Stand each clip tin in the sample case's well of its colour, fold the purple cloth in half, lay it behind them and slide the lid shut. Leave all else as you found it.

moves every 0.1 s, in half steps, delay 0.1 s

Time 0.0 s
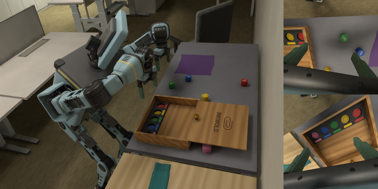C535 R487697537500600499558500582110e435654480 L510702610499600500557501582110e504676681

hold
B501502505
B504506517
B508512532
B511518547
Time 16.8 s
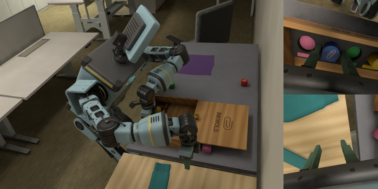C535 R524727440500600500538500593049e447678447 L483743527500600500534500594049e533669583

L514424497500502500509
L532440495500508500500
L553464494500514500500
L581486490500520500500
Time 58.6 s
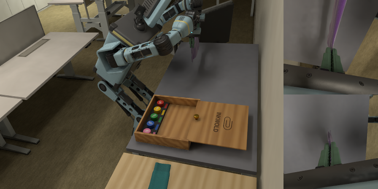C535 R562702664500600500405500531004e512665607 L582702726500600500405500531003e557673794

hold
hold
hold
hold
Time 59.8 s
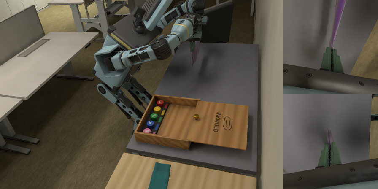C535 R560703644500600500406500535004e506666587 L583702704500600500407500536003e562673770

B517466481
B517467481
B515469483
B513473485
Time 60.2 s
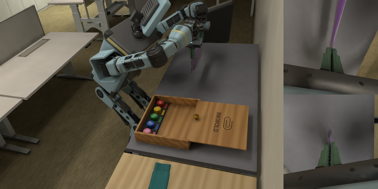C535 R556703620500600500409500541004e499666567 L582702680500600500409500541003e565673747

B511478487
B508483490
B505489494
hold
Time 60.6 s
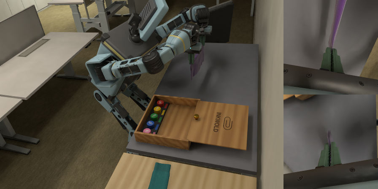C535 R553703606500600500410500544004e495666557 L581702664500600500410500544003e566672735

hold
hold
hold
hold
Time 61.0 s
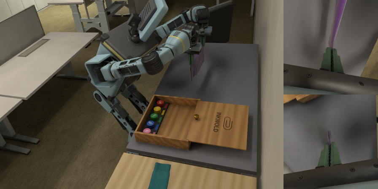C535 R552702606500600500410500544004e495666557 L581702665500600500410500544003e566673735

hold
hold
hold
hold
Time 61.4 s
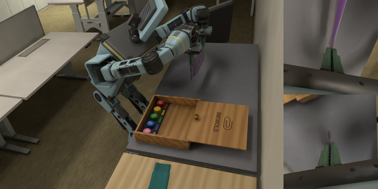C535 R552702606500600500410500544004e495666557 L581702664500600500410500544003e566673735

hold
R495500479e490492482 L493500479
R488500453500498500500e476484462 L484500455500498500500
R480500426e465490442 L475500428
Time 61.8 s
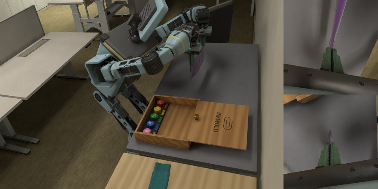C535 R552702603500600500410500544004e492664553 L580702661500600500410500544003e568671731

R475500411500498500500e460500434 L472500414500498500500
R473500406500498500500e457506432 L470500409500498500500
R473500406500498500500e454508436 L467500408500496500500
R475500405500496500500e454508442 L467500408
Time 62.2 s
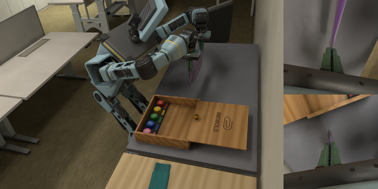C535 R547702586500600500410500543004e485664542 L575702645500600501410500543003e572666719

R474500403e454510446 L467502408
R472500404e450506450 L469500407498498501500
R473500406500498500500e447488457 L469500407500496500500
R475500405500496500500e444484462 L467500408
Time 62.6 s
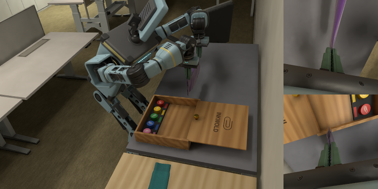C535 R541703562500600500409500541004e472665527 L567702622500600501409499541003e575659694

R475498405 L467500408497498499500
R475500405498498501500 L469500407497498499500
R474500403498498501500 L469500407500498500500
R473500406500498500500 L469502407500496500500
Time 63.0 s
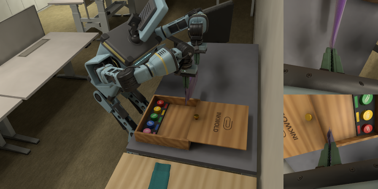C535 R535702541500600500408500538004e461666520 L560702601500600501408500539003e572657672

R473500406500498500500e462504477 L469500407e466490410
R473500406500496500500e466502482 L468500409497498499500
R475500405e469504485 L467500408497498499500
R475502405e474508488 L469500407500498500500
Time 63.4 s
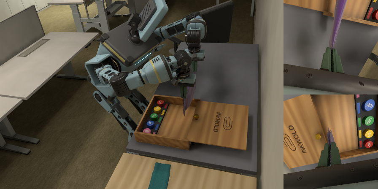C535 R530702520500600500407500536004e454667515 L553703580500600500407500537003e564655653

R476500407498498501500e480504492 L472502408500498500500
R478504414e485506495 L475504416497498499500
R482512426499498498500e494506494 L479512429497498499500
R493534450500498500500 L491532450
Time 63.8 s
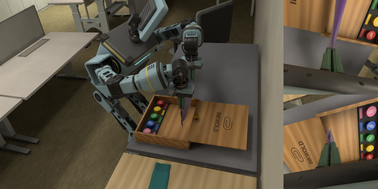C535 R525703500500600500406500535004e451669514 L547703561500600500406500535003e552658635

R503556473 L503558473
R507572489 L509574488
R499580498 L502580499
R477576508 L478576510
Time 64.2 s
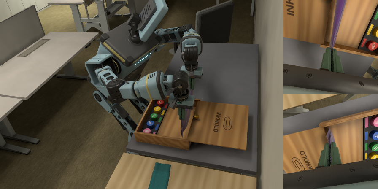C535 R525714494499600500406499534004e451674513 L546714555500600500406500535003e551664632

R455570516e437530478 L457570517
R443564520e433524479 L446564521
R442564522 L442564522
R444564522500500500500 L444564522
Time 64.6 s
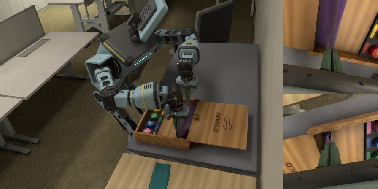C535 R515732498500600500406500534004e436682508 L537732559500600500406500535003e555671633

R442564521 L444564522
R447556519 L448556520
R451548517 L452548519
R457538515 L457538517
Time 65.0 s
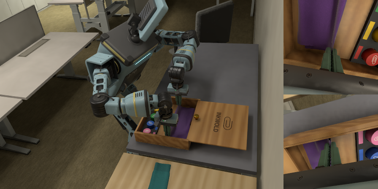C535 R504744502500600500406500534004e426687506 L526744563500600500406500535003e556674632

R464526513 L465526515
R479512507 L480514509
hold
hold
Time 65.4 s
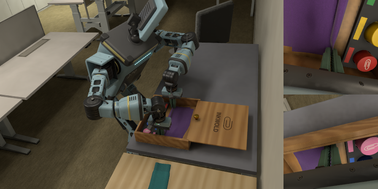C535 R496750504500600500406500534004e419690506 L519750566501600500406501535004e555677631

L500502500
R500500500500500500516 L500502500503500501516
hold
L502500499500500500500
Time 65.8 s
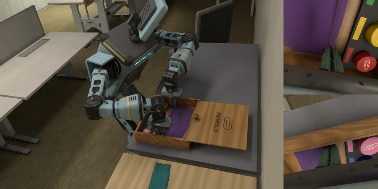C535 R497750504500600500406500534014e419690506 L518750566500600501406500535018e555677630

hold
hold
L500500500
R500498500 L500498500
R500480500 L500482500
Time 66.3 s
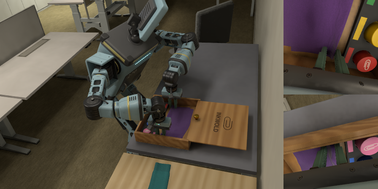C535 R497750504500600500406500534020e419690506 L519750566500600500406500535020e555677631

R500458500 L500458500
R500432500 L501434502e496458508
R503416501500500500538 L501420504
R515424505 L508428512
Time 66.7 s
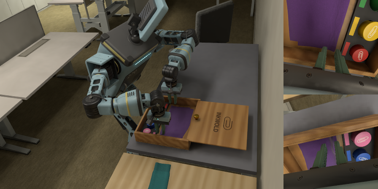C535 R497738504500600500406500534021e419687506 L519739566500600500406500535020e555672632

R531444510 L521444524
R555468519e558478503 L539468544
R575486527 L553486560
R590496532 L561498570
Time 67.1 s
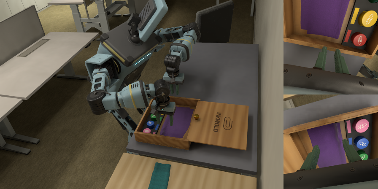C535 R508728508500600500406500534058e431681507 L526728575500600500406500535020e561664642

R594500533 L563500575
R595502534 L562500574
R595502534 L561500570
R594500533e592492538 L548500557e525496565
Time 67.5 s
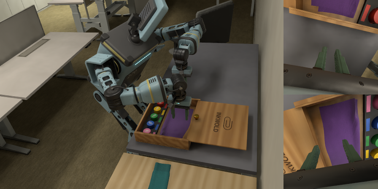C535 R529728516500600500406500534058e452681512 L540729591500600500406500535020e572665661

R589500530e587492542 L533500539
R570500524e568494537 L516500520
R550502516
R526500508 L499498498
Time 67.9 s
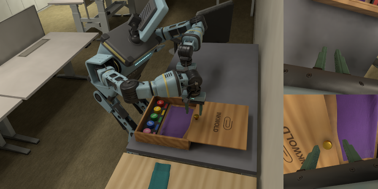C535 R545728522499600500406500534058e468680520 L544728597500600500406500535020e574664667

hold
hold
hold
hold
hold
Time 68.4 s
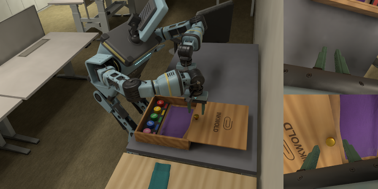C535 R546728522500600500406500534058e468680521 L544728597500600500406500535020e574664667

R500500500
R501500502
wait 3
R500514500
R501528502500500500487
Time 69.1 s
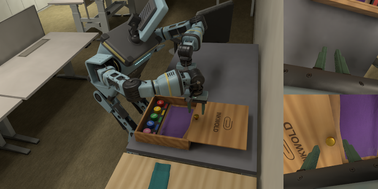C535 R546728522500600500406500534058e468680521 L544728597500600500406500535020e574664667

R499534503
R498532501
R500518500
hold
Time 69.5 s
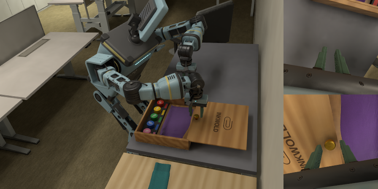C535 R546735523500600500406500534045e468684520 L544728597500600500406500535020e574664667

R500500500
R500500500500500500471
hold
hold
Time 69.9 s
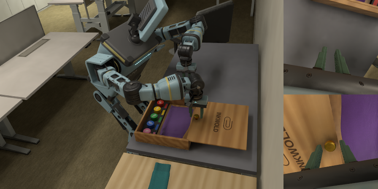C535 R546735523500600500406500534030e468684520 L544728597500600500406500535020e574664667

hold
hold
hold
R489500504
R468500511
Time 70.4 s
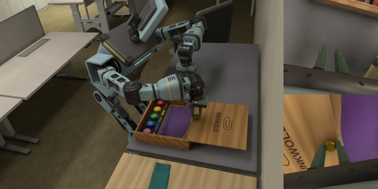C535 R546735523500600500406500534027e468684520 L544728597500600500406500535020e574664667

R443500520 L500500500
R421500530e430496463
R410500534e422494464
R406500535e424498470
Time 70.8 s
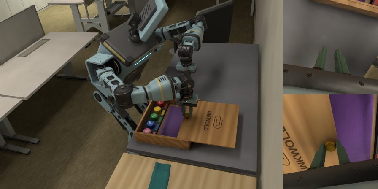C535 R532735528501600499406501535027e457684514 L544728597500600500406500535020e574664667

R408500534e426498475
R406500535e432500482
R406500535e433502485
R406500535
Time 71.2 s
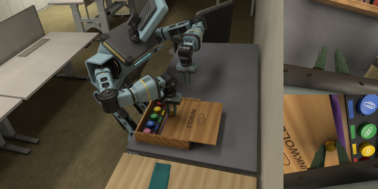C535 R509735536501600499406501535027e436684507 L544729597500600500406500535020e574664667

R410500534
R414500532
R427500528
R446500521
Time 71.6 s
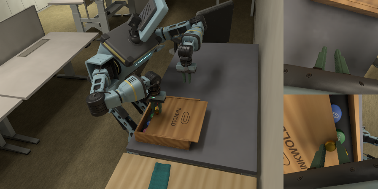C535 R492735542501600500406501535027e424684506 L544728597500600500406500535020e574664667

R463500515
R470500513
R478500510
R489500506e499492503
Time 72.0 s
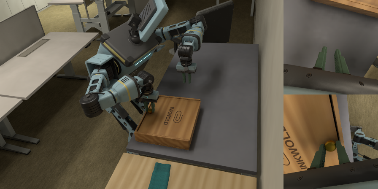C535 R484735545501600500406501535027e417685506 L544728597500600500406500535020e574664667

hold
hold
hold
R497500503501500502523
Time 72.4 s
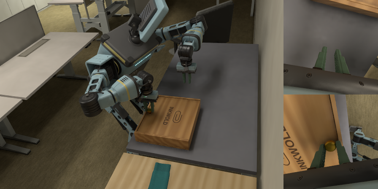C535 R484735545501600500406501534027e416684506 L544729597500600500406500535020e574665667

hold
hold
hold
R501488497
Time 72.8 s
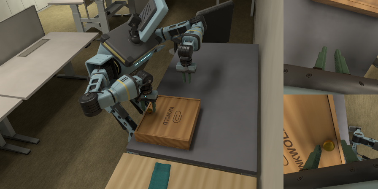C535 R483735545500600500406500534050e416684506 L544728597500600500406500535020e574665667

R500468500
R496446499
R489428498
R468428492
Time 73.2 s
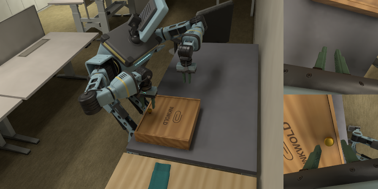C535 R482726545500600500406500535050e416682506 L544728597500600500406500535020e574665667

R442440486501498502500
R435456485
R445470488
R463484492
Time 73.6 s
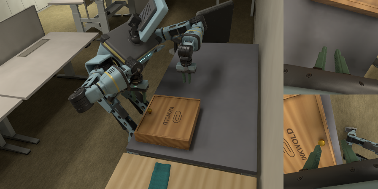C535 R470713542500600500406500534050e402679509 L544728597500600500406500535020e574665667

R483494495
hold
hold
hold
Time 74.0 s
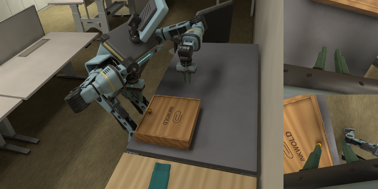C535 R467713541500600500406500534050e400679509 L544728597500600500406500535020e574665667

hold
hold
hold
hold
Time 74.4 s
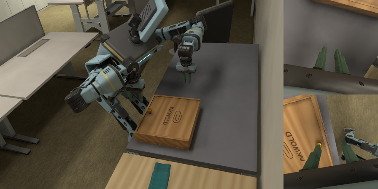C535 R468713541499600500406500534050e400679509 L544728597500600500406500535020e574665667

hold
hold
hold
hold
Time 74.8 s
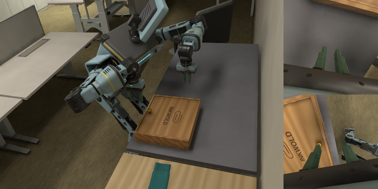C535 R468713541499600500406500534050e400679509 L544728597500600500406500535020e574665667

done
